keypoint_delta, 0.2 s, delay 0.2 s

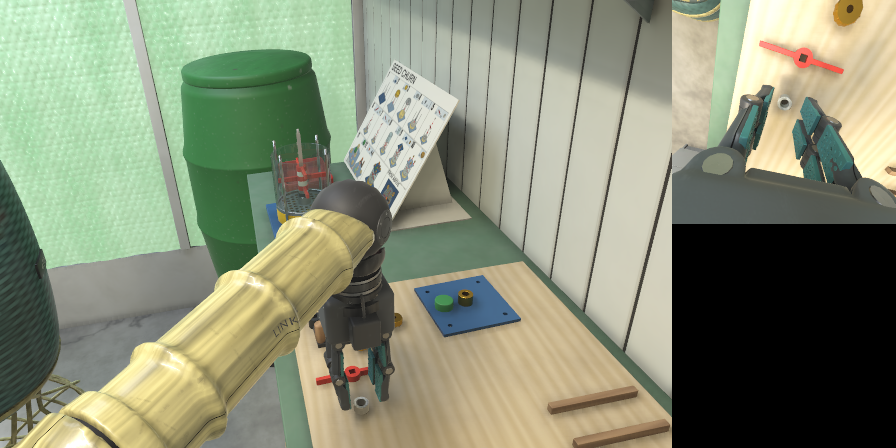R -1 496 503, 0 100 0, 97 0 24, 36. Base. Camera 555, -3 47 88, 100 6 0

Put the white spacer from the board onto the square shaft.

R500504501500499500499499500 B500500500
